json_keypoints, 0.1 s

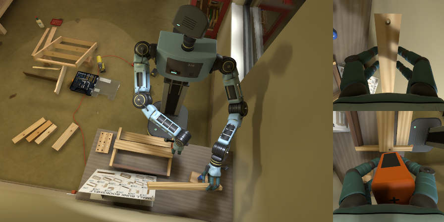R 494 42 242, 0 -5 -100, -100 1 0, 35, tips 19 -21 128, 19 30 130, -19 -1 121, -19 -12 127. L 703 236 330, 79 -6 -61, 60 28 75, 30, tips 19 22 130, 19 -25 130, -19 -25 131, -19 22 130. Base. Camera 795 -77 1441, -41 2 -91, -13 99 8
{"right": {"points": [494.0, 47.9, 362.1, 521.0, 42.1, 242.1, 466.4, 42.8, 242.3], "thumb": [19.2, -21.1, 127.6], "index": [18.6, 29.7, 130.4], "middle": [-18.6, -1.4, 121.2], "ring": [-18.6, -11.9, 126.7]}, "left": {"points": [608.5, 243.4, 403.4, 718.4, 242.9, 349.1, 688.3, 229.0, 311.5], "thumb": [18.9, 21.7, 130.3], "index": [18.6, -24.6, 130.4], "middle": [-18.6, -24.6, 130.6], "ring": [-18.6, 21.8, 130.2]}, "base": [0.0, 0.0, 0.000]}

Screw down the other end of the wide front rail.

{"right": {"points": [495.0, 45.9, 349.3, 513.5, 40.5, 229.3, 474.4, 41.2, 229.6], "thumb": [18.4, 15.6, 106.1], "index": [18.6, -29.6, 84.1], "middle": [-18.6, -26.8, 96.6], "ring": [-18.6, 29.0, 89.4]}, "left": {"points": [609.9, 243.6, 403.3, 715.4, 240.8, 343.5, 694.0, 230.8, 316.8], "thumb": [18.9, -17.3, 108.3], "index": [18.6, 30.9, 78.7], "middle": [-18.6, 30.3, 76.6], "ring": [-18.6, -30.6, 83.5]}}
